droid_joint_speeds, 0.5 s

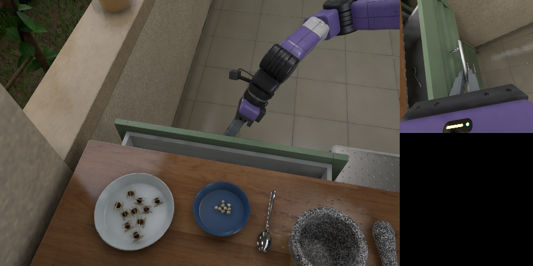R joints 46 58 -90 114 -133 70 72, 840 188 33, 41 40 -82, 0 -90 -44, 12. Torso joints 338. Camera 772 693 837, 15 -53 -84, -98 -21 -5

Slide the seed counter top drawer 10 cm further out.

[0.26, 0.04, -0.06, 0.04, 0.14, -0.08, -0.19, 1.00, 0.001]
